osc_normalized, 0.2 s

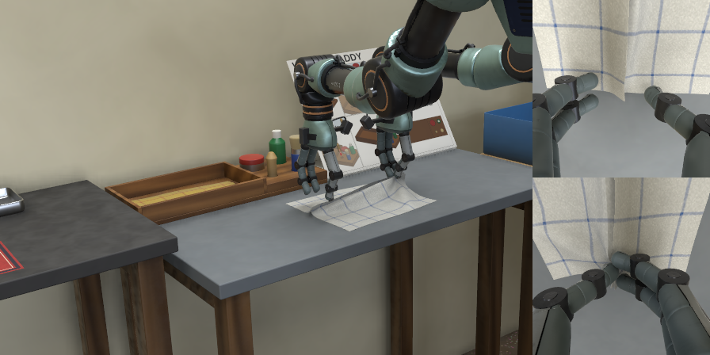R 609 -97 53, 1 0 -100, 100 1 1, 0, tips 0 -11 144, 12 -1 147, -12 2 145. L 605 98 52, 1 0 -100, -100 -2 -1, 43, tips 0 31 146, 12 -29 146, -12 -30 147. Base. Camera -573 906 510, 83 -48 -29, -52 -86 -5

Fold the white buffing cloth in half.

[0.000, 0.000, 0.000, 0.000, 0.000, 0.000, 0.99, 0.000, 0.000, 0.000, 0.000, 0.000, 0.000, 0.000, 0.000, 0.000, -0.020, -0.027, 0.004, 0.000, 0.000, 0.000, 0.30, 0.000, 0.000, 0.000, 0.000, 0.000, 0.000, 0.000, 0.000, 0.000, 0.000, 0.000, 0.000]
